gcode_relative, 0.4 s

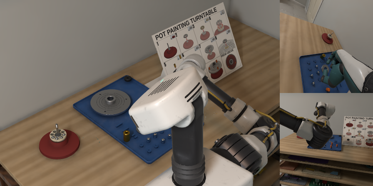R 485 -380 878, 0 0 -100, 70 71 0, 10, tips 17 29 106, 17 65 108, 6 43 74, -10 40 66, -21 39 59. Base. Camera -365 501 1930, 58 -54 -62, -68 -73 0

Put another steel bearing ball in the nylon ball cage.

G91 G1 X-7.0 Y-7.3 Z0.3 A-0.1 B0.0 C0.7 S9.8
